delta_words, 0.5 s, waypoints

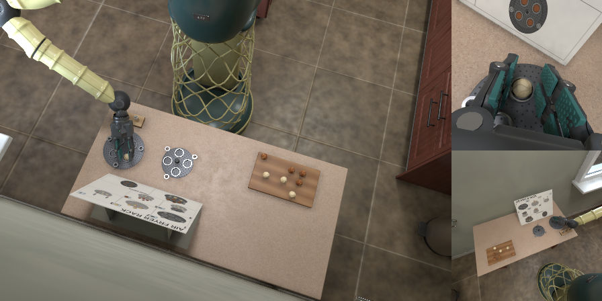R -374 1397 444, 2 65 -76, -100 1 -2, 35. Camera 1442, 3 95 32, 100 -3 0

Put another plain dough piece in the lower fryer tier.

R right 4 up 22 near 1
